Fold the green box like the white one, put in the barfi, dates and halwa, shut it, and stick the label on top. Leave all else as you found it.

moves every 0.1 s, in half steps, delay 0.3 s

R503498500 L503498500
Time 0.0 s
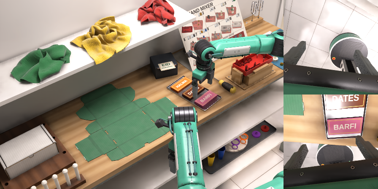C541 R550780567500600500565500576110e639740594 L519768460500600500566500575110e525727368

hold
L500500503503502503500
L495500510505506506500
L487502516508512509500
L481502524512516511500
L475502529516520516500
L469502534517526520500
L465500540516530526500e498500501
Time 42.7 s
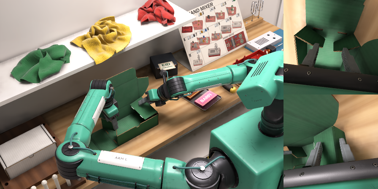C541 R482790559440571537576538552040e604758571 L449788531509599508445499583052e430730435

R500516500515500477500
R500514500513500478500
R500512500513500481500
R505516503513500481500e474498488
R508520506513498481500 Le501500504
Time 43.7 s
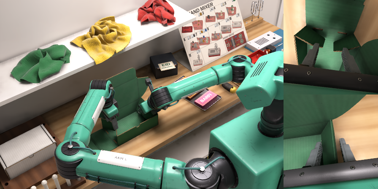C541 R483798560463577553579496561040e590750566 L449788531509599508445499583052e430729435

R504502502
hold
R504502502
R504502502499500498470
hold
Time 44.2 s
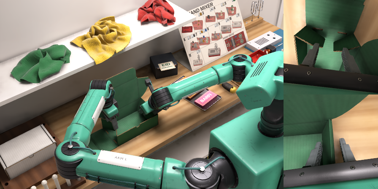C541 R483798560463577553578495562040e590750566 L449788531509599508445499583052e430729435

R505500503500502500500
hold
R502500499
R502504499
R502510499502500499497
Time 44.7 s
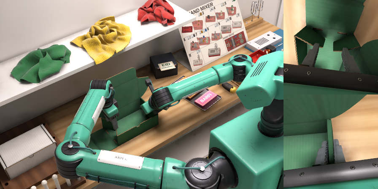C541 R484799560463577552579496562013e590750566 L449788531509599508445499583052e430729435

R502518499502500499497
R502526499
R500534497
R499540498 L498510494
R499542498 L495494488497502500500
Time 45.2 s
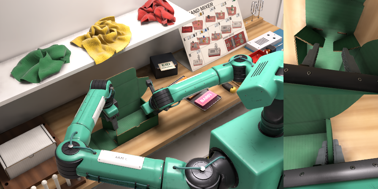C541 R484799561463576554579495561011e590751566 L449788531509599508445498583052e430729435

R497542500 L490478482501508502500
L479464476506522508500
R498530501 L467462473513534512500
R498512501 L458470475517544517500
R502498506 L455480475520552520500
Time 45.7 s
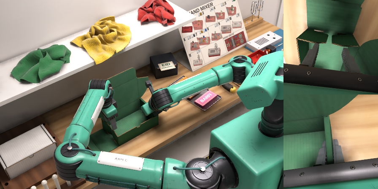C541 R484801560465578551579496561011e590751566 L447784527507599509452495587053e429728431

R517496517 L457482474520554520500
R536496527 L458484475521554519500
R543498529 L462488480520554520500e500506445
R536504524504498502500 L462498485520554520500e502508446
R520516514 L461508488518554519500
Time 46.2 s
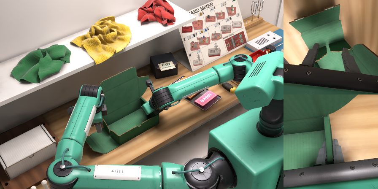C541 R487801563465578551579495561011e594750568 L435779520498596527499473596053e427729413

R507524505 L458516488517554520500
R504524502 L458520491517554520500
L464518494515550518500
L473512496512540514500
L485506497508526509500
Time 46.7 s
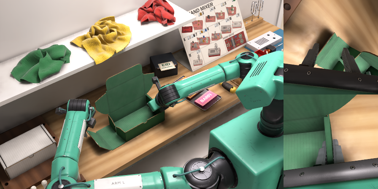C541 R491801566465579551579496562011e599750570 L422782517499589546555462575053e428733400

L494502500504512505500
hold
hold
R506524500507500502506 L503528500506506500460
R506528500 L506558500510512502500
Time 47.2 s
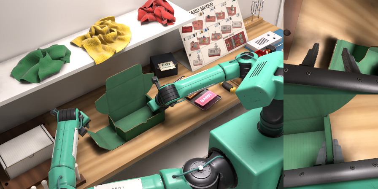C541 R491801566465579551579496562011e599750570 L419783516502586550568462562053e429735396

R506530500 L504572499513512502500
R503526500507500505500 L510568505513512502500
R500518503503504510500 L535548523510508499500e497512515
R497510505502508514500 L559520542507504496500e494504534
R498508507505508512500e503522497 L549492537e493496529
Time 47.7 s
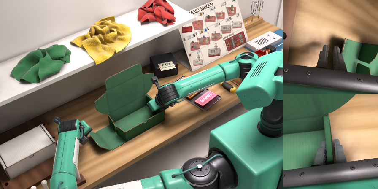C541 R491801566465580550579496561017e598750570 L420799517506581558574458552013e429739394

L528476521
R498510504507502505500 L517462511503498500500
L519462513507496502500
L524462516508494506500
L525464518508494506500
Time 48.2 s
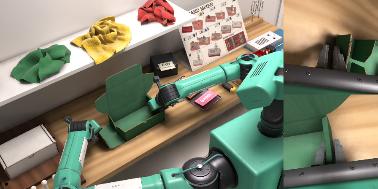C541 R491801566463578550581501558017e599752570 L430795524507579560574455550013e429738399

L517476511505496503500
L507490505
hold
hold
hold
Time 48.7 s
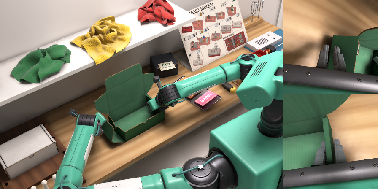C541 R491801566463578551581501559017e599752570 L434788527502576565573455551013e428737399

hold
L501500502
L500502503
hold
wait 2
R500512503504500502491 L503500500500500500528
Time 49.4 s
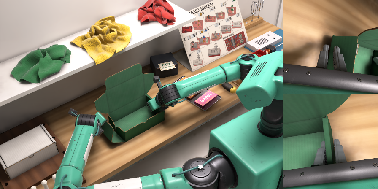C541 R491801566463578551581501558017e599752570 L433789527502576565573455551013e428737399

hold
hold
hold
R500512503503500503497 L512492511507498502500
L528484526517494504500
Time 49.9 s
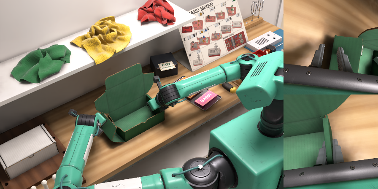C541 R491801566463578551581500558010e599752570 L433789527502576565573455551040e428737399

L549480542521492503500
L569482554520492502500
L571492550514496501500
L554506536506498500500e496502545
L530510520e499500533
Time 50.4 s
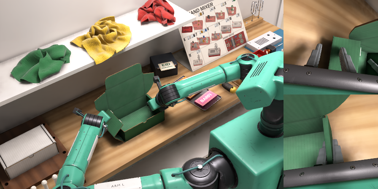C541 R491801566464578551581500558009e599752570 L443785535497567574572450548041e428739404

L515504508
L504502502
hold
hold
L504510502492500512500
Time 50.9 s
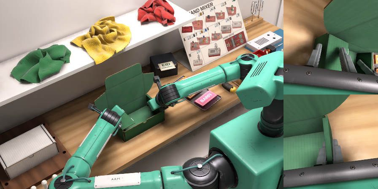C541 R491801566463578551581500558009e599752570 L450786540496565576571449548041e427739410

L505518503484500524500
L505520506480500530500
L504518505480500530500
L504518505482500525500
L503516503484500521500
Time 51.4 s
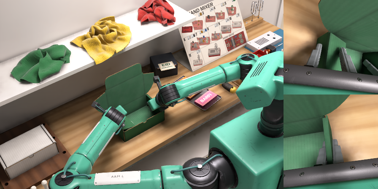C541 R491801566463578551582500558009e599752570 L451789541486571569578464552041e427739416

L501514502487500519500
L501514502487500519497
L499516498487500519509
L495518494487500519500
L491518492487506516500
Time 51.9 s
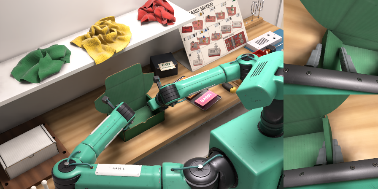C541 R491801566464578551582500558009e599752570 L451793541471575559582488555039e428738426

L488516492490512513500
L492508494495510507500
hold
hold
hold
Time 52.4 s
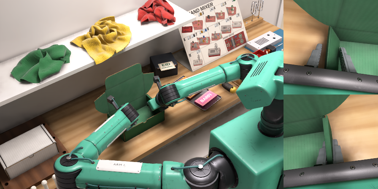C541 R491801566463578551581500558009e599752570 L449797540465576555586504550040e428738428

R500512503503500503540 L499502498498500501470
R500512503503500503540
R501512504504500502540
R503512503504500502532
R503512503
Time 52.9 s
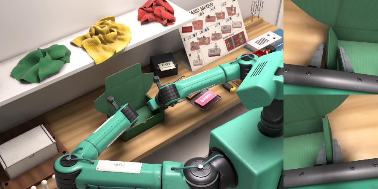C541 R491801566463578551581500558041e599752570 L448798539464576554586504551014e428738428

hold
L503498500500502500496
hold
hold
hold
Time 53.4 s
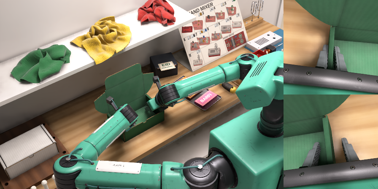C541 R491801566464578551581500558062e599752570 L448798539464576555586504551012e428738427

R503502500501500502500 L506500500
R506486498497500500500 L506504500498500501500
R511458491493502498500 L506510498
R517428486489504493500 L503520497
R527422485484510490500 L503528497
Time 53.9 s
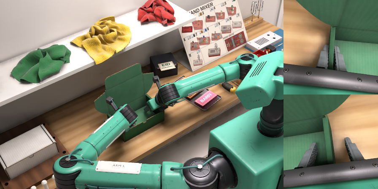C541 R491800566464579549581500558062e599751570 L448798539464576555586504551011e428738428

R536436490479518491500 L505534496e502506512
R548460501478530495500 L504538499
R563480510478542495500 L503542497
R573494515478550495500 L502538499
R577502516477552498500 L502538499
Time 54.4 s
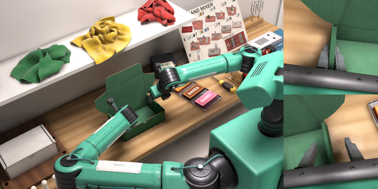C541 R501783564478589539591504542062e601743572 L449800539464576554586504551011e428738428

R578504515477554498500 L500526500
R578504515476554497500e547496513 L500508500
R577504514478554495500e554470515 L488498492
R580502514479554497500e561470514 L462494477
R583504514483554499500 L457502471
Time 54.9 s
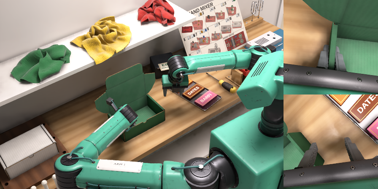C541 R520784567495596527600505497062e612744575 L449800539466578552586504551011e428738429

R584512516489554499500 L477514482
R586524522492554499500e573492506 L495522494
R587530526494552500500e579488504 L497524497503502503500e502508499
R577526524499544498500
R558520516500534500500
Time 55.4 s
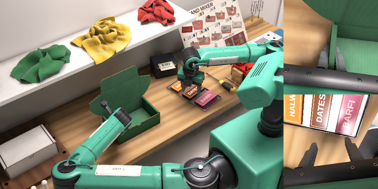C541 R545788573507599511583501444062e631741578 L443800535466578553586504551011e428738422

R535514507500522500500
R514504501
R502500499
hold
hold
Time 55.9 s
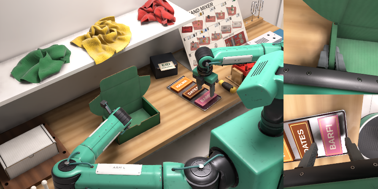C541 R556792577509599509568500427062e644742578 L443800535466578552586504550011e428737422

hold
hold
R497496497
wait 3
R500528500 L496524495505500506540
R504556502 L496528495505500506540
R504558502 L496528495507500505532
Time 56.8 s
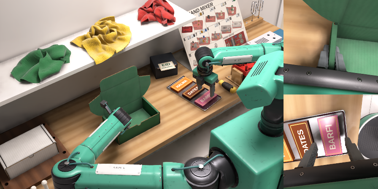C541 R556792577509599509569500427062e644742578 L443800535466578553586503550011e428737422

R501544502 L498522494
R498524501 L501492489507498502500
R499506498 L506456485508496501500
L508420485513494500500
L511412485510494497500
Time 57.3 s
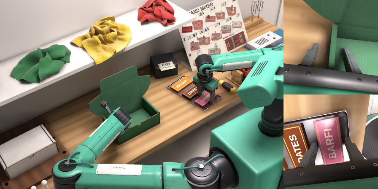C541 R556804577509599509569500427062e644748577 L443800534467579552586503551055e427737421

L508446491
L503482497
hold
hold
hold
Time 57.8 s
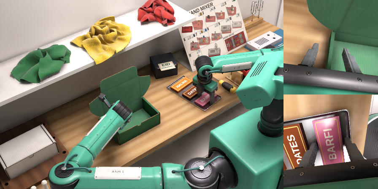C541 R556803577509599509569500427062e644747577 L445785531466576555584499554055e427733416

hold
R504500499 L503498497
R504500499 L503498497
hold
hold
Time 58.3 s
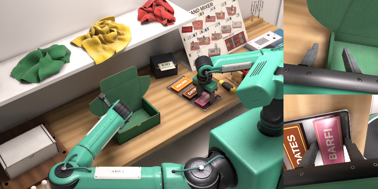C541 R556804577509599509569500427062e645747577 L445785532466576555584499554055e427733416

R502498499500500500488
hold
hold
hold
R502490499 L499496496503494495500
R502470499 L491492489508482485500
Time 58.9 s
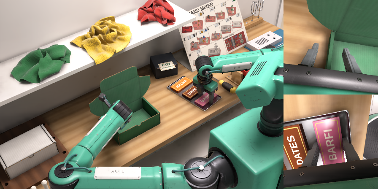C541 R556804577510599509569500427052e645747577 L445785531466576555584499554055e427733416

R493450495500496500500 L480486483514470473500
R481434490500490500500 L471480475519456458500
R463434484500480500500 L464478473524448451500
R442446478500470500500 L463478471526446447500e505502446
R427462472500462500500 L465478474526446447500e504500449
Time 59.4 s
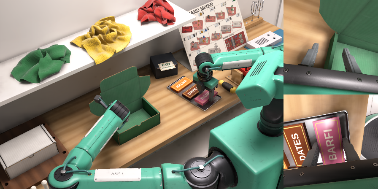C541 R554794576509599509571500430052e643743578 L441782528470578555568477569055e427734410

R416472469500456500500 L469476479526446450500
R409476467501454502500 L476478481524444451500
R408482465501454502500 L483478486525444452500
R409484464501452502500 L488480492527442454500
R411486465500452500500 L490480495527440454500
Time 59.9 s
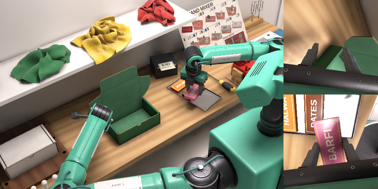C541 R534784569505599512591500459052e623738577 L431777522478576561506439579055e429735397

R409488467500452500500 L493480498524440454500
R408492465501452502500 L492480496524442454500
R408494462501456502500 L490480498527444454500
R410496461500460503500 L488482502530450451500e501500489
R410500461500464503500 L483482511534460448500e504500486
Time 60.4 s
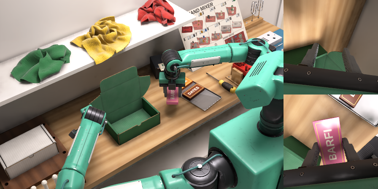C541 R511781560500599513600500499052e600735572 L428772521477572565446435553055e430737392

R412504461501470502500 L478484521540470445500e504506483
R413506458501472502500 L471486527546478443500e504510483
R411506457501474502500 L467484533550484442500
R413506458501476502500 L470484530546488449500
R413506458501478502500 L477486522536492462500
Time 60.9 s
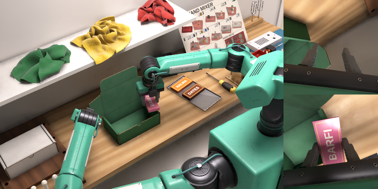C541 R483782548495599512593500536052e578735560 L422768525485557581405470504055e431738387

R425504464500480503500 L488490513523494478500
R443502472500484503500
R469500485501490502500 L506496500502500499500
R489498493
hold
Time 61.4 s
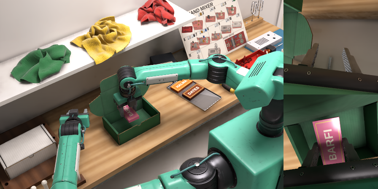C541 R462784539493599511585500553052e559735543 L415766530494536593400501493055e431740387

hold
R504498499
hold
hold
L506496500
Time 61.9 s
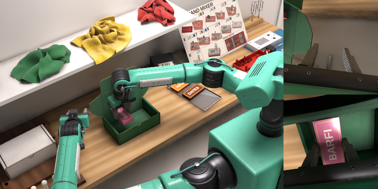C541 R459785537492599512583500555052e557735541 L416765530494536593400501493055e431740387

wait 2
L504498499
hold
R504500499
R505520496
R506544495
R506562495
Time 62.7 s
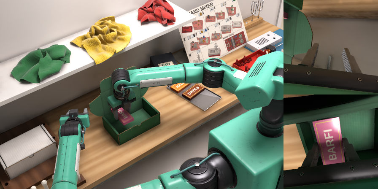C541 R459785537492599511583500555052e557735541 L416765530494536593400501493055e431740387

R506570498
R504558499
R503538500
R502520499
R503508497
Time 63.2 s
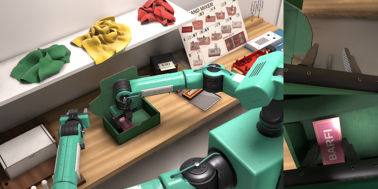C541 R460800537492599511583500555052e558743541 L416765530494536593400501493055e431740387

R504500499
hold
hold
hold
hold
